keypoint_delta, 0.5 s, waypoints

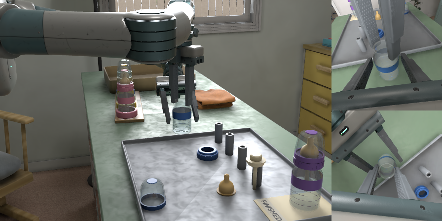R 41 336 1117, 0 100 0, 78 0 -63, 42. L 42 391 1113, 12 50 -86, -99 0 -14, 76. Base. Camera 442, -1 31 95, 100 2 0

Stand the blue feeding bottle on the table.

R500503500502500497496500503 L500500500499500500499501500 B500500500
